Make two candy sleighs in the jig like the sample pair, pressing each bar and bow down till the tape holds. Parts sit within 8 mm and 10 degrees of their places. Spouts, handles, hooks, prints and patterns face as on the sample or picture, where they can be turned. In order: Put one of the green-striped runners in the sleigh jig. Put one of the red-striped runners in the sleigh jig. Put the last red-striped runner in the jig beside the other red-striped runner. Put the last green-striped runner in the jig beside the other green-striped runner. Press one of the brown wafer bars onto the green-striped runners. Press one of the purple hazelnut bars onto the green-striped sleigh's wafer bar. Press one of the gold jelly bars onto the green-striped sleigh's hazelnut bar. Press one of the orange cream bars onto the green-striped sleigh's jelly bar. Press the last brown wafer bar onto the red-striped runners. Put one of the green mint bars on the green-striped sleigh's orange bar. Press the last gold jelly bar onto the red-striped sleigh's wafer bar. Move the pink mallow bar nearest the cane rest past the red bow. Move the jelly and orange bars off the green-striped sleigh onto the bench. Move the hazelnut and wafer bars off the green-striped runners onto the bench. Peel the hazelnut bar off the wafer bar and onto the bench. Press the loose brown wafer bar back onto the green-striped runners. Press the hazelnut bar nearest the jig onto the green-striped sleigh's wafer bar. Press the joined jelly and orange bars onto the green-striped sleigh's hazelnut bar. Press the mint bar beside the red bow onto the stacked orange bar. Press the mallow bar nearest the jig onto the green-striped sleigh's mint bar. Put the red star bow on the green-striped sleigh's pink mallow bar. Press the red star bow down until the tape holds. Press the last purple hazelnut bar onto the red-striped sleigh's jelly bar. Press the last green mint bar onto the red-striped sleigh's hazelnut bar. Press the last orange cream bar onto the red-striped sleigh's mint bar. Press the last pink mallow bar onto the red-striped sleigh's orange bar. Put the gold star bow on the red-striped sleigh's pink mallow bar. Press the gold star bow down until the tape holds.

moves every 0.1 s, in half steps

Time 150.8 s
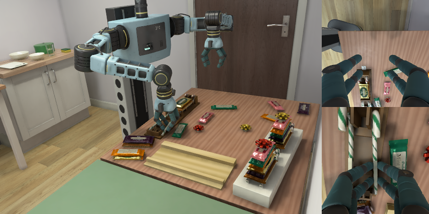C524 R498626493502600508591502458004t518490631i519510631m481511631r481490631e425553507 L560590579500600499584500446053t518534631i519465631m481465631r481534631e589552648

R500498503i500487494m500486494r500512494
R500494503498500501500
R500488503495500503500t500509496
R500482500492500503500
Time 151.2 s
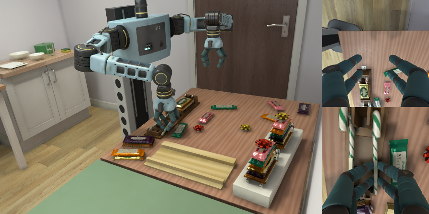C524 R498626493501600508591502458003t518491631i519510631m481510631r481491630e425553507 L560590578500600499584500446053t518534631i519465631m481465631r481534631e589552648

R498478501491502504500
R498478501491502501500
R495480503492506499500
R490486507491512494500
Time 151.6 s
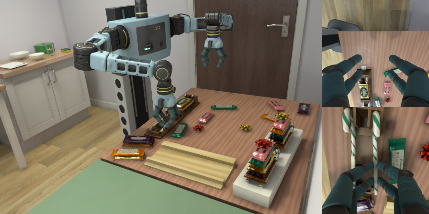C524 R497622493500600503590501457003t518491631i519510631m481510631r481491630e424552507 L560590579500600499584500446053t518534631i519465631m481465631r481534631e589552648

R487490509490518490500
R485494510490520485500
R487496509491516487500
hold
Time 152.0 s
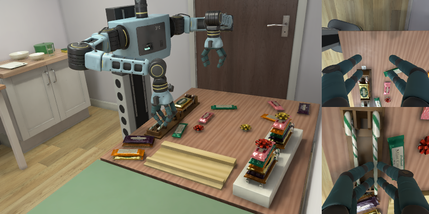C524 R496621494506600496586493449002t518491631i519510631m481510631r481491630e418551508 L560590579500600499584500446053t518534631i519465631m481465631r481534631e589552648

hold
hold
hold
R500500503502502499500
